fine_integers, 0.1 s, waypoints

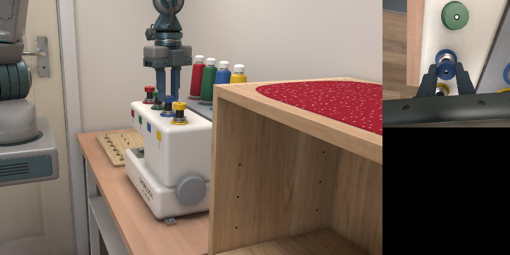R 430 -233 973, 0 0 -100, 97 26 0, 27. Camera 114 -1116 1160, 38 88 -27, 92 -39 2
42955,-23259,97336,19101,24878,24,2705

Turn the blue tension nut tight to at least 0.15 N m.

42976,-23262,97305,19747,24365,30,5
